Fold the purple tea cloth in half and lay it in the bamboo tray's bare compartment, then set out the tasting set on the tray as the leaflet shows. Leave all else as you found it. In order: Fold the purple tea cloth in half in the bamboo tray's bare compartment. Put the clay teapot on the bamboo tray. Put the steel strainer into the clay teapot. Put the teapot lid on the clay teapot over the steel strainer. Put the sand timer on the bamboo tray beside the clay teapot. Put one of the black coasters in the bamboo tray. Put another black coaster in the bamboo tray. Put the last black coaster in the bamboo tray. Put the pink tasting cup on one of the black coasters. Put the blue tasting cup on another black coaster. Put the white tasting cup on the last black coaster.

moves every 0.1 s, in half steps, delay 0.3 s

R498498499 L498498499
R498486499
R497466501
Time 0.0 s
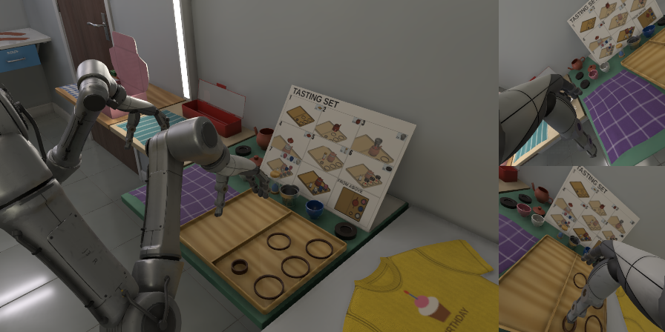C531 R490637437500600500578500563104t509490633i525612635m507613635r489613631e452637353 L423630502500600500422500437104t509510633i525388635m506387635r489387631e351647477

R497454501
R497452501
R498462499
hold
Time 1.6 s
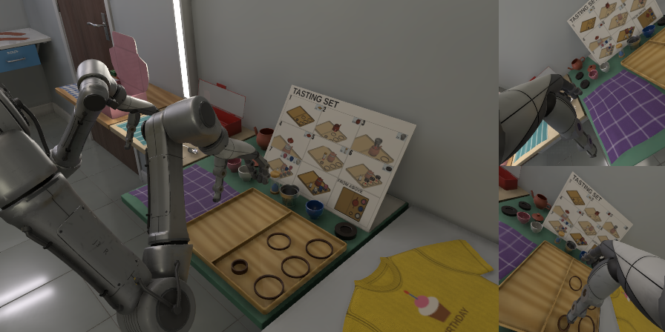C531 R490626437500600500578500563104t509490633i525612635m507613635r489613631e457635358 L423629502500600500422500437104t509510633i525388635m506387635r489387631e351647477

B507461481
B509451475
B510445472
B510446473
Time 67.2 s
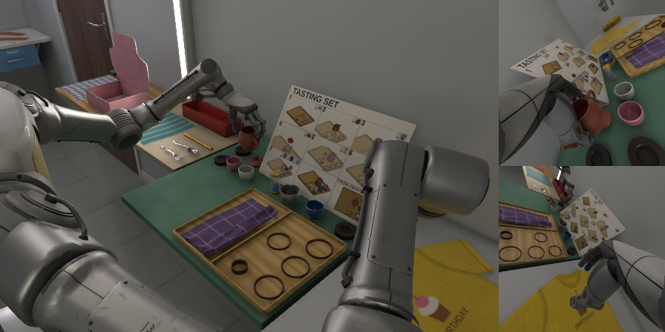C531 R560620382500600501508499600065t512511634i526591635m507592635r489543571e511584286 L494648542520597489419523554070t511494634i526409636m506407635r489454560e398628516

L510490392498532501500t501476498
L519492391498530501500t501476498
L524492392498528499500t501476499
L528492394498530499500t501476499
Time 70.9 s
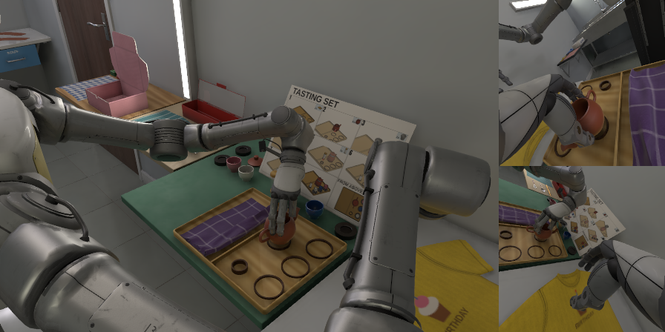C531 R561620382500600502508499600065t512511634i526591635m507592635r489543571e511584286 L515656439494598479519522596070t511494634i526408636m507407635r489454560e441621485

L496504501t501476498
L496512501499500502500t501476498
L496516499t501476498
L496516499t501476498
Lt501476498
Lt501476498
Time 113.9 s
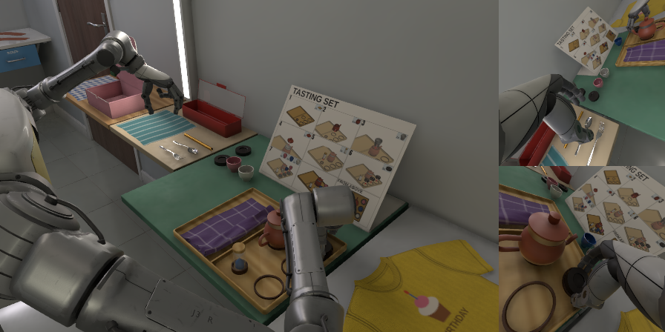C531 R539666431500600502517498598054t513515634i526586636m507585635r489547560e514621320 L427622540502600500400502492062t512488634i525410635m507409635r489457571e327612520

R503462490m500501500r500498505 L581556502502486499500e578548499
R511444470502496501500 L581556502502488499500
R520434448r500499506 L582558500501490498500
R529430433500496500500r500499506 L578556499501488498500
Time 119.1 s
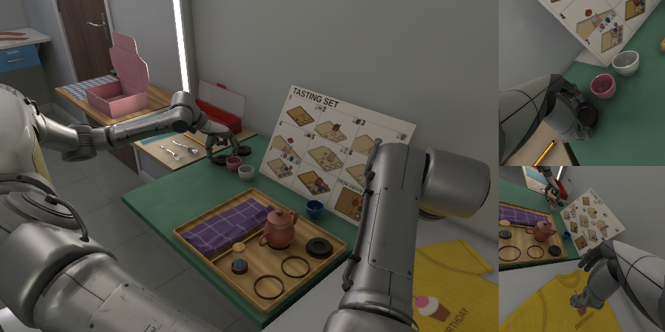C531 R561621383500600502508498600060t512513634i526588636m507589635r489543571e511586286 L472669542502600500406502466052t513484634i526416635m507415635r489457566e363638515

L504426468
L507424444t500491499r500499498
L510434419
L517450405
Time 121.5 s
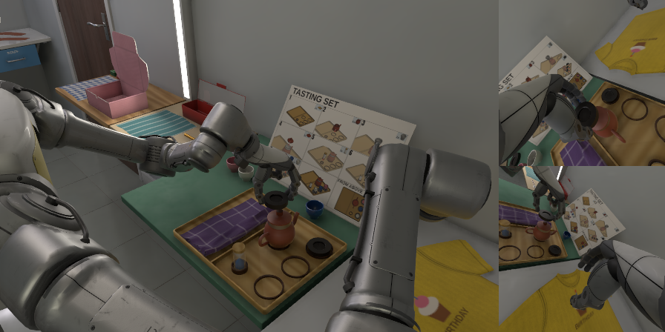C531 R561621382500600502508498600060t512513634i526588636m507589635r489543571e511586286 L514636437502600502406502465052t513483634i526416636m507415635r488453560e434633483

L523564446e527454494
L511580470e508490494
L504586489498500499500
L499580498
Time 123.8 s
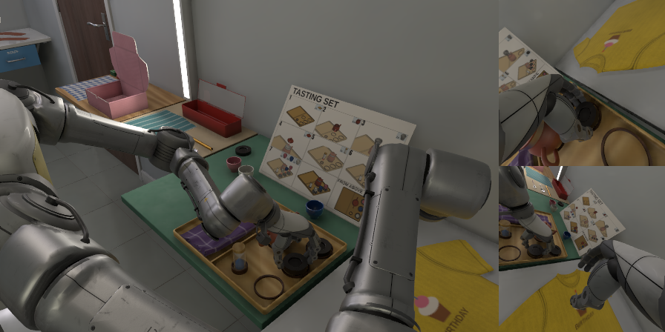C531 R561621382500600502508498600060t512513634i526588636m507589635r489543571e511586286 L523666416502600501406502466052t513484634i526416635m507415635r488453560e443624478

L496502501t500496500i499503500m500502500
L496500501t500501500i500501500m500501500
Li500499500m500499500
Lt500501500
Li500499500m500499500
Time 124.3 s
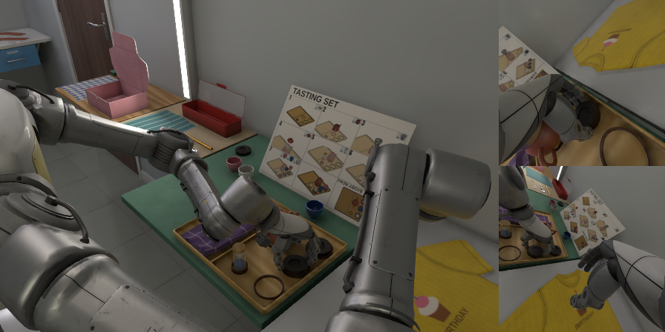C531 R561621382500600502508498600060t512513634i526588636m507589635r489543571e511586286 L523666416502600501406502466052t513483634i526415635m507415635r488453560e443625478

Lt500501500i500499500m500498500
Lt499505500i500495500m500494500
L498496501i500495500m500493501r500502505
L497480503m500493501r500501505e507484504
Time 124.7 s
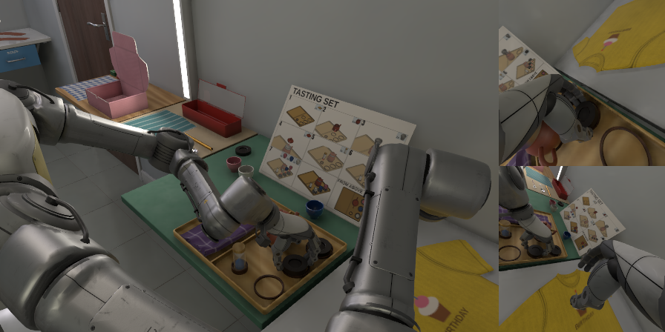C531 R561621382500600502508498600060t512513634i526588636m507589635r489543571e511586286 L522666416502600501406502466055t513485634i526414635m507414635r488453560e443625478

L497458510m500498500r500501506
L492430525m500501500r501501505
L488414540r501501505
R496496501 L484414560r500502504
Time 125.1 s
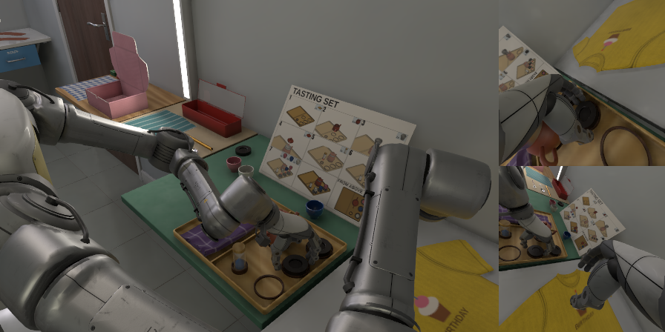C531 R561621382500600502508498600060t512513634i526588636m507589635r489543571e511586286 L522665416502600501406502465065t512489634i526409635m507407636r489455564e443624478

L480426578e481460563
L478448594e465468573
L475468603e450480575
L473486609e440490574
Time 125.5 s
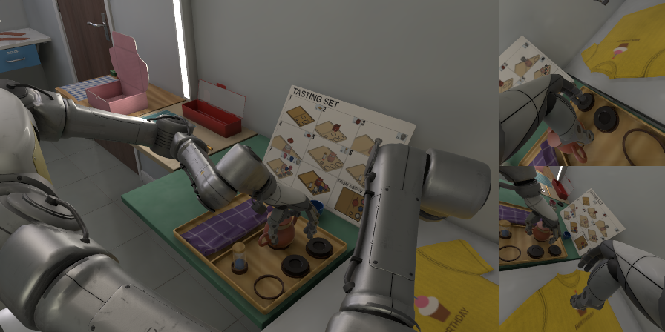C531 R561621382500600502508498600060t512513634i526588636m507589635r489543571e511586286 L521649424502600501406502466066t512490634i526409635m507408635r489456570e443617486

L472498611e435492570
L473504609
L471504608
L471504608
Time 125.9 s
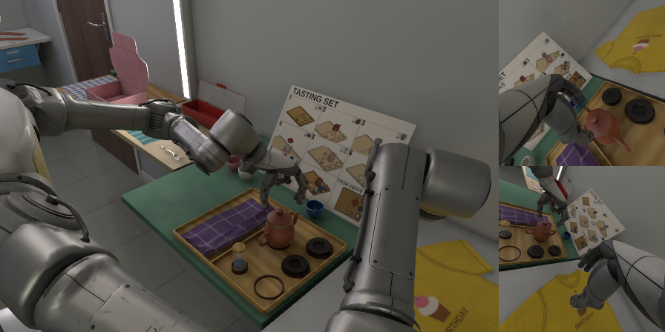C531 R561621382500600502508498600060t512513634i526588636m507589635r489543571e511586286 L516642445502600501406502466066t512490634i526409635m507408635r489457571e433612502

L473504609
L473504609e429482547
L472504611
L472504611
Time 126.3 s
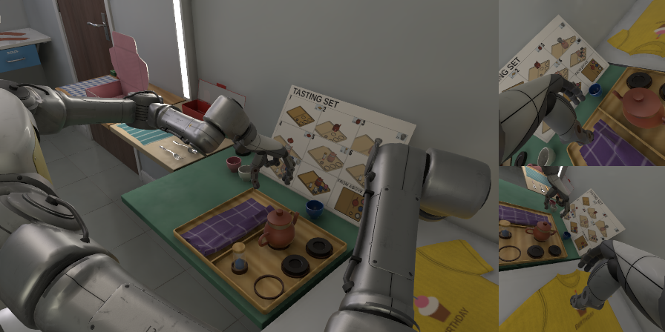C531 R561621382500600502508498600060t512513634i526588636m507589635r489543571e511586286 L510643468502600501406502466066t512490634i526409635m507408635r489457571e417611515

L471504608
L471504608
L473504609
L473506609e448476520
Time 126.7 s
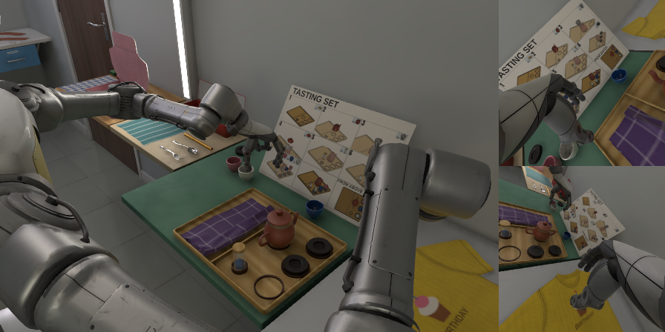C531 R561621382500600502508498600060t512513634i526588636m507589635r489543571e511586286 L506644489501600501406502466066t512490634i526409635m507408635r489457571e402607524

L473506609
L473504609
L471504608
L471508608
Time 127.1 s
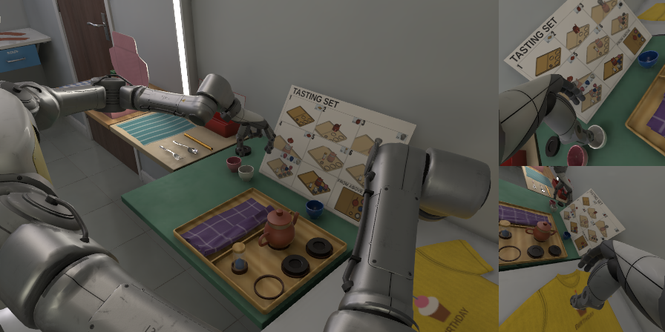C531 R561621382500600502508498600060t512513634i526588636m507589635r489543571e511586286 L500645512501600500406501466066t512490634i526409635m507408635r489457571e389603529

L474514607
L475522601
L477532589
L483536564
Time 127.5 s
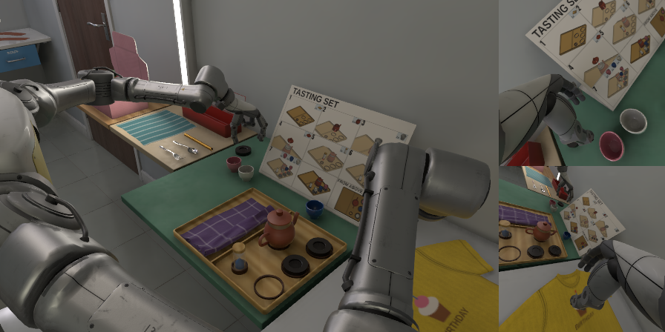C531 R561621382500600502508498600060t512513634i526588636m507589635r489543571e511586286 L494647538501600500406501466066t512490634i526409635m507408635r489457571e380599532

L489534536
L493520515
hold
hold
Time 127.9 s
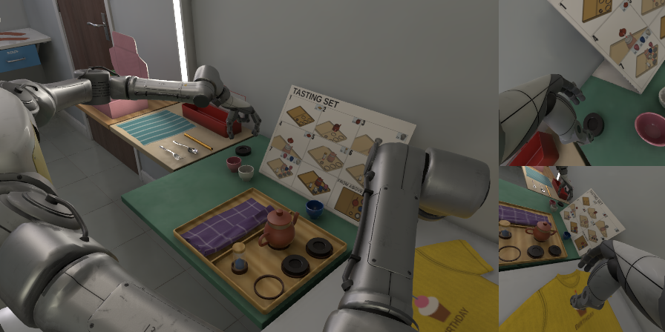C531 R561621383500600502508498600060t512513634i526588636m507589635r489543571e511586286 L490654557501600500406501466066t512490634i526409635m507408635r489457571e378600532

hold
hold
hold
L501498498
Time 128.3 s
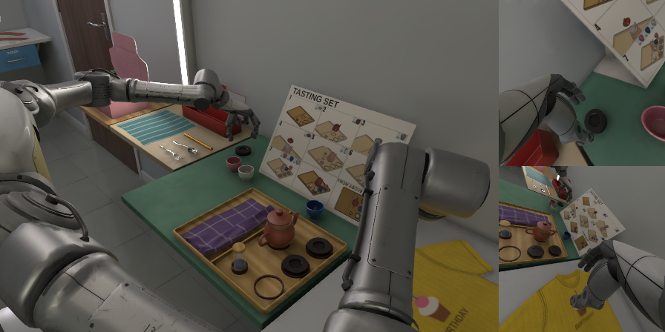C531 R561621383500600502508498600060t512513634i526588636m507589635r489543571e511586286 L489657559502600501406502466066t512490634i526409635m507408635r489457571e378601532

L501498496
hold
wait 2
L498516499e507504498
L498534499
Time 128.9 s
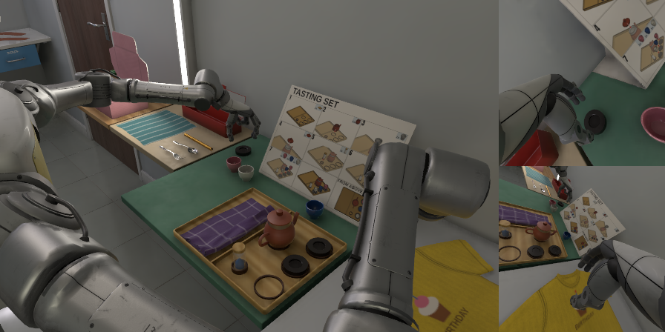C531 R561621382500600502508498600060t512513634i526588636m507589635r489543571e511586286 L490657559501600501406502466066t512490634i526409635m507408635r489457571e378601532

L498540499
L498538501
L498534501
L499528498
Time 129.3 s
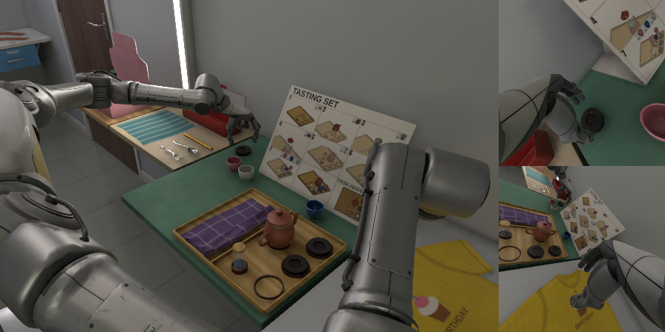C531 R561621382500600502508498600060t512513634i526588636m507589635r489543571e511586286 L490660559501600501406502466066t512490634i526409635m507408635r489457571e378602531

L499516498
hold
hold
hold
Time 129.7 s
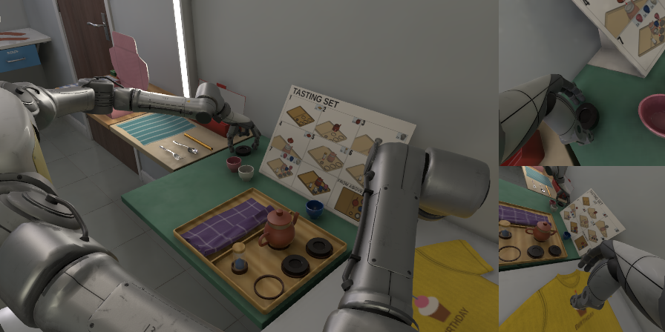C531 R561621383500600502508498600060t512513634i526588636m507589635r489543571e511586286 L490668559501600500406501466066t512490634i526409635m507408635r489457571e379606530

Lt501497500i500504500m500504500
Lt501495500i500506500m500505500
Lm500505500
Lt501496500i500505500m500505500
Lt501496500i500505500m500505500
Lt500501500i500505500m500505500
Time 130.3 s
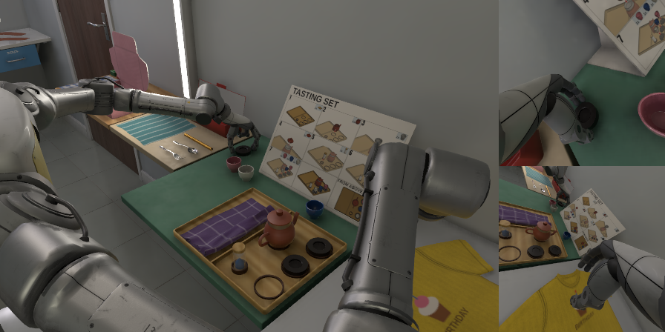C531 R561621382500600502508498600060t512513634i526588636m507589635r489543571e511586286 L490669559502600501406502466060t512488634i526412635m507411636r489457571e379607530

Lt500497500i500501500m500501499
Lt501491499i499501500m500502499r500499498
Lt501488499i499501500r501500497
Lt501490499i499504499m500504499r500500497
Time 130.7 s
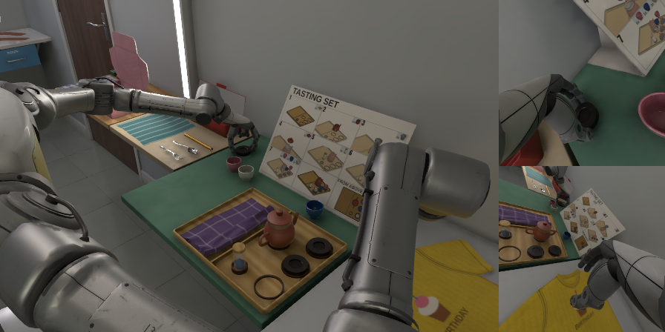C531 R561621382500600502508498600060t512513634i526588636m507589635r489543571e511586286 L490669559502600501406502466054t513486634i526417635m507415636r489457571e379607530

Lt500491499i500506499m500506499r500500497
Lt500492499r500500497
Lt500491499i500505500r500500497
hold
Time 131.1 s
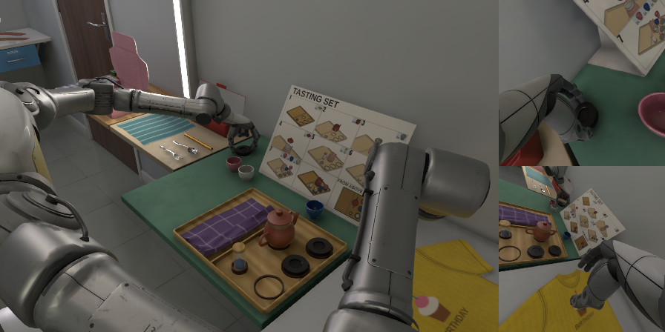C531 R561621383500600502508498600060t512513634i526588636m507589635r489543571e511586286 L490669559502600501406502466052t513484634i525416635m507415635r489457568e379607530

Lt500490499m500504499r500499497
L497488497
L498470493
L501450475t500491499r500499498
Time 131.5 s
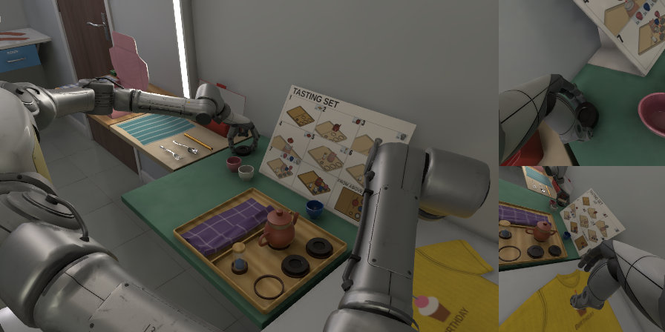C531 R561621383500600502508498600060t512513634i526588636m507589635r489543571e511586286 L490669559502600501406502466052t513485634i526417635m507416635r489457565e379607530

L504440447t500491499
L507444421t500491499r500499498
L509458402t500491499r500498499
L511470395t500491499e513502498
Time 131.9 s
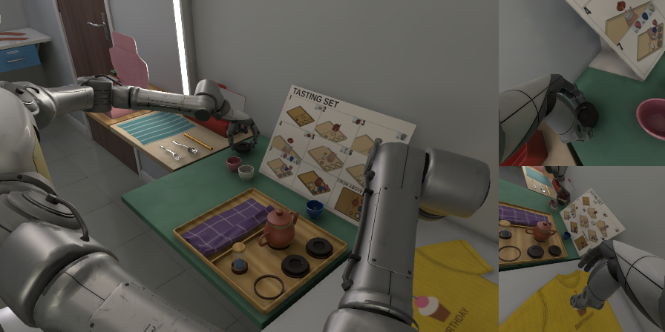C531 R561621383500600502508498600060t512513634i526588636m507589635r489543571e511586286 L490663557502600501406502465052t513484634i526417636m507416635r489455562e378604531

L511476390t500491499e520508496
L511478390t500491499e527512494
L511480390e532516491
L511480390e539516489
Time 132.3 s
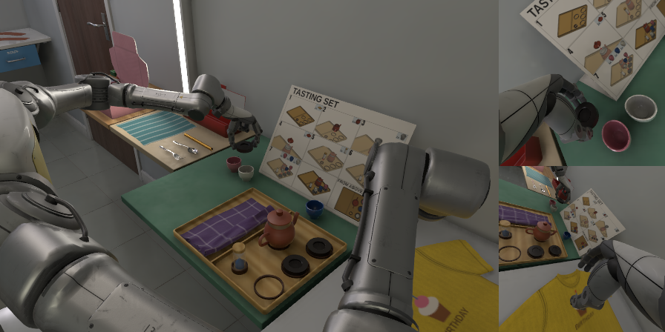C531 R561621382500600502508498600060t512513634i526588636m507589635r489543571e511586286 L492655540502600501406502465052t513484634i526417636m507416635r489453560e378603531

L510480392e546516487
L510480392e551518484
L511480390e558516482
L511480390
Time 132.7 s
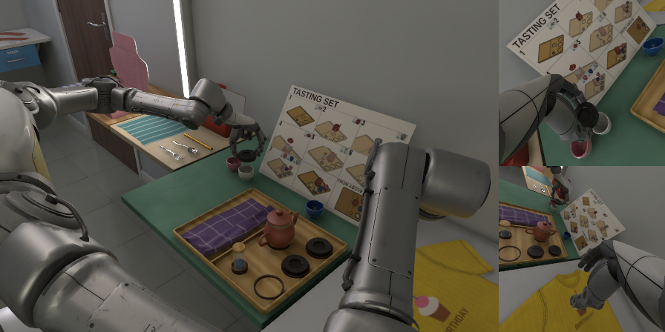C531 R561621382500600502508498600060t512513634i526588636m507589635r489543571e511585286 L494650514502600501406502465052t513484634i526417636m507416635r489453560e383606530

L510480392
L510480392
L510480392
L510480392e577508461
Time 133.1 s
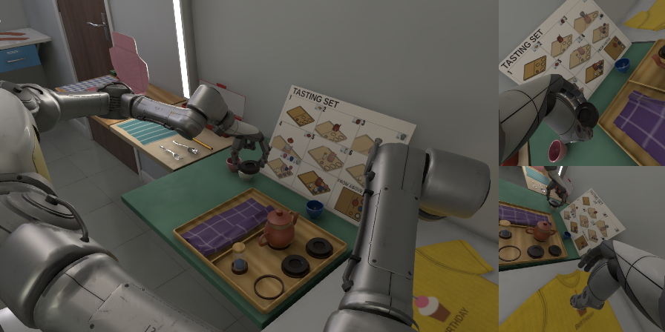C531 R561621382500600502508498600060t512513634i526588636m507589635r489543571e511586286 L497646494502600501406502465052t513484634i526417636m507416635r489453560e395609526

L510480392e580504456
L510480392e580504449
L510480392e581504441
L510478392e580502437
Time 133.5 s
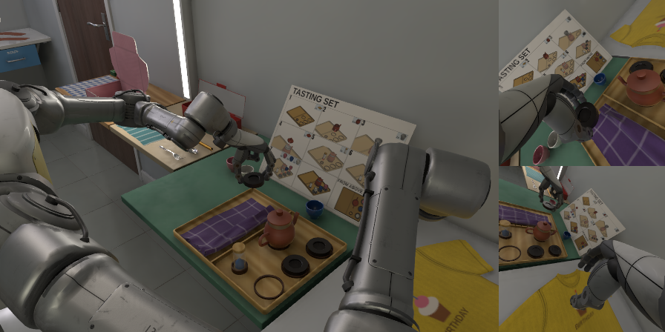C531 R561621382500600502508498600060t512513634i526588636m507589635r489543571e511586286 L500642468502600501406502465052t513484634i526417636m507416635r489453560e410612518

L510480392e577500432
L508488392e573502426
L510498392e567488433
L508514398e561476437
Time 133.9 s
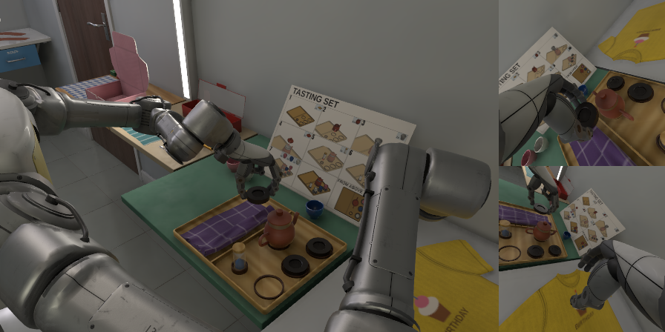C531 R561621382500600502508498600060t512513634i526588636m507589635r489543571e511586286 L502639448502600501406502465052t513484634i526417636m507416635r489453560e428613506

L507530410e545494441
L504548424e528520442
L505560435e518528449
L504570445e519502464
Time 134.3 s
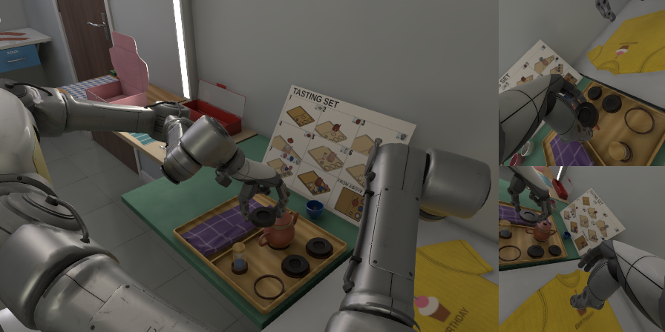C531 R561621382500600502508498600060t512513634i526588636m507589635r489543571e511586286 L505638422501600501406502465052t513484634i526417636m507416635r489453560e443610491

L502574453e522478475
L500568465e515490479
L501554475e506510481
L500534485e500516487
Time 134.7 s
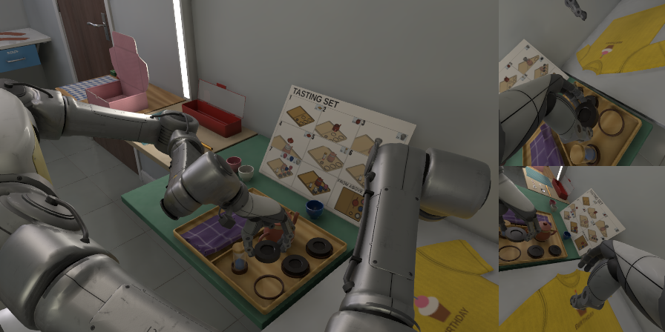C531 R561621382500600502508498600060t512513634i526588636m507589635r489543571e511586286 L507651407501600501406502465052t513484634i526417636m507416635r489453560e448613480

L498512493e500506494
L496500499
hold
hold
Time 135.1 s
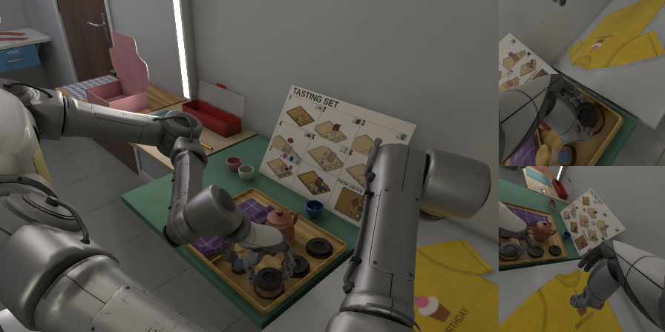C531 R561621382500600502508498600060t512513634i526588636m507589635r489543571e511586286 L507663401501600501406502465052t513484634i526417636m507416635r489453560e450613476

hold
hold
L497498503
hold
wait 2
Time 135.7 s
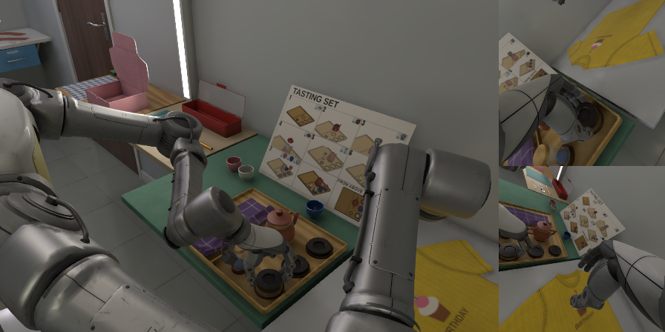C531 R561621382500600502508498600060t512513634i526588636m507589635r489543571e511586286 L507663401502600501406502466052t513484634i526417636m507416635r489453560e450613476

L494504498
L495512496
L495516496
L496516499
L498510501499500498500
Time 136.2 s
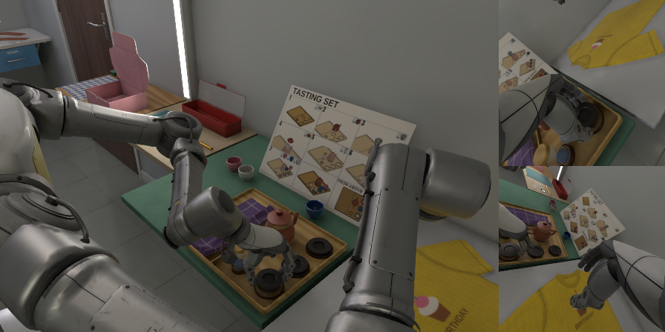C531 R561621382500600502508498600060t512513634i526588636m507589635r489543571e511586286 L507663401502600501406502466052t513484634i526417636m507416635r489453560e450613476

hold
L498502501500500500500
hold
Lt501493500i499504499m500503500
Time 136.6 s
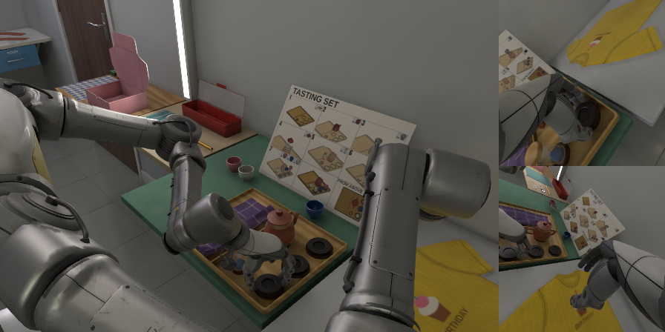C531 R561621382500600502508498600060t512513634i526588636m507589635r489543571e511586286 L507666401502600501406502465052t513484634i526417636m507416635r489453560e449615475

L496500501t500498500i500501500m500501500
Lt500501500i500499500m500499500
hold
Lt500501500i500499500m500499500
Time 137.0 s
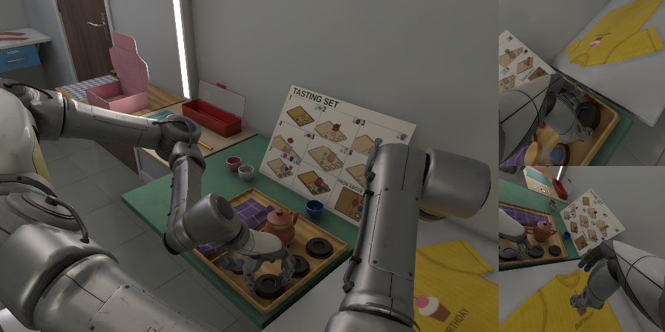C531 R561621382500600502508498600060t512513634i526588636m507589635r489543571e511586286 L507666401502600501406502466052t513484634i526417635m507416635r489453560e449615475

L498498499t500501500i500499500m500499500
Lt500502500i500498500m500497500
hold
L498496501t500501500m500498500
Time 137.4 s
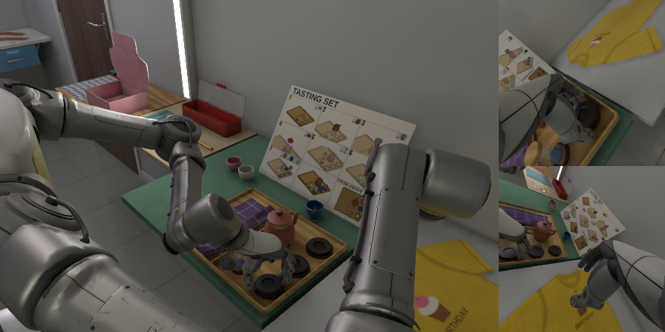C531 R561621382500600502508498600060t512513634i526588636m507589635r489543571e511586286 L507666401502600501406502465055t513486634i526415635m507415635r489453560e449615475

L496480505t500499500i500498500r500502504
L495458509t500499500r500501505
L493432523500502500500i499499500r500501506e504462526
L492414539500504500500r500501506e500450542
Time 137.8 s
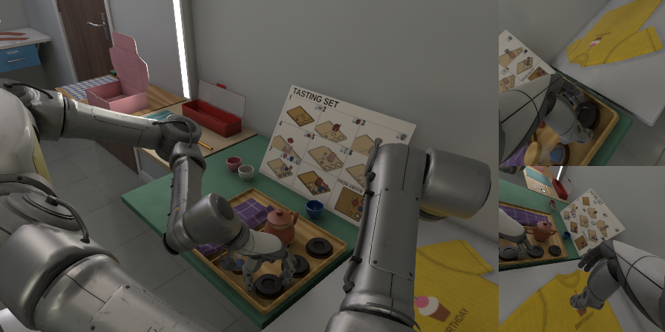C531 R561621382500600502508498600060t512513634i526588636m507589635r489543571e511586286 L507666401502600501406502466059t512487634i526413635m507412635r489453560e449615475

L489406551500506500500e492444554
L486408559500506500500r500502504e487444557
L484424573502508501500
L481442588502508501500
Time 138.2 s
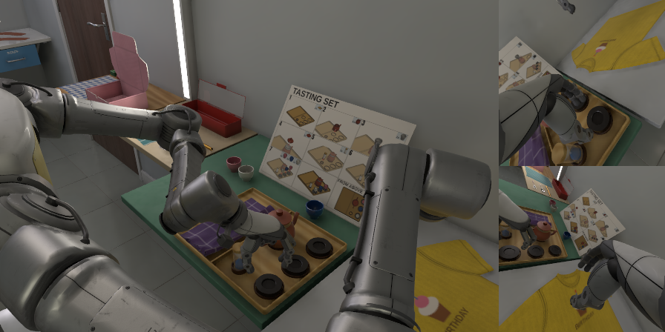C531 R561621382500600502508498600060t512513634i526588636m507589635r489543571e511586286 L506654405502600500406502467059t513487634i526412635m507412635r489455567e450609481

L480464600500506500500
L478482606499504502500
L477500608499504502500e421488580
L477508608500506500500
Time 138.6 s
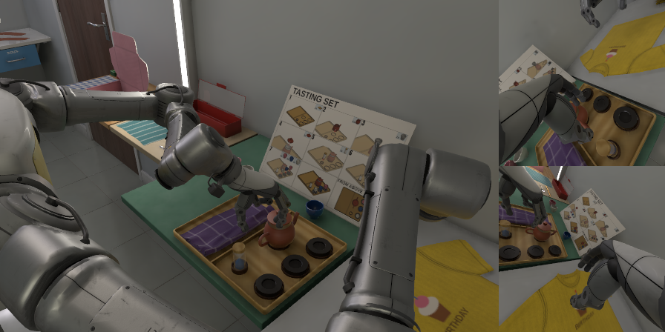C531 R561621382500600502508498600060t512513634i526588636m507589635r489543571e511586286 L503638421503600501404503472059t513487634i525412635m507412635r489457571e443599496

L475512608502506501500
L476512608500506500500
L477512608500504500500e405488557
L477512608500504500500
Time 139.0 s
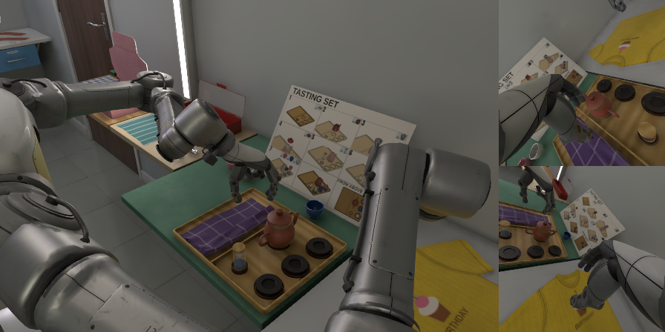C531 R561621382500600502508498600060t512513634i526588636m507589635r489543571e511586286 L499636440502600500403502475059t513487634i525412635m507412635r489457571e426596513

L477512608500504500500
L478512606500506500500
L478512606500506500500
L477512608500504500500e420476524
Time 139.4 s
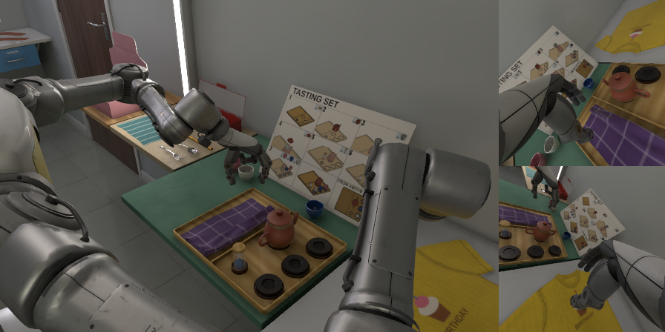C531 R561621382500600502508498600060t512513634i526588636m507589635r489543571e511586286 L494639466502600500402502480059t513487634i525412635m507412635r489457571e406594526

L477512608500504500500e430470518
L476512608502504501500
L476514606502504501500
L478514606501504498500
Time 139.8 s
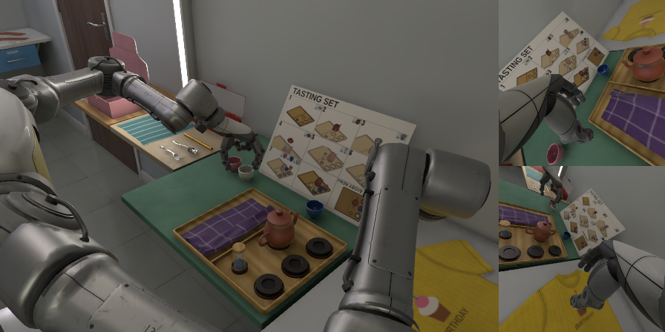C531 R561621382500600502508498600060t512513634i526588636m507589635r489543571e511586286 L490642489501600500401501484059t513487634i525412635m507412635r489457571e388590532

L479516602501504498500
L480520594500504500500
L485522571500504500500
L488522545500504500500
